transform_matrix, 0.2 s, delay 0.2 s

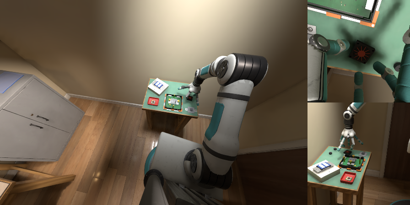R 615 59 68, -1 0 -100, 85 -53 -1, 59, tips 0 -39 146, 112 -36 130, 21 30 147, -22 30 146, -109 -35 133. Camera 7 208 834, 48 16 -86, 31 -95 0
matrix: 0.533 0.846 -0.010 0.615 0.846 -0.533 0.001 0.059 -0.005 -0.010 -1.000 0.068; gripper: 0.059; thumb: 0.000 -0.039 0.146; index: 0.112 -0.036 0.130; middle: 0.021 0.030 0.147; ring: -0.022 0.030 0.146; little: -0.109 -0.035 0.133

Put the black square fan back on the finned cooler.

matrix: 0.510 0.860 -0.009 0.624 0.860 -0.510 0.002 0.043 -0.002 -0.009 -1.000 0.057; thumb: 0.000 -0.037 0.146; index: 0.113 -0.037 0.129; middle: 0.022 0.031 0.147; little: -0.113 -0.036 0.130
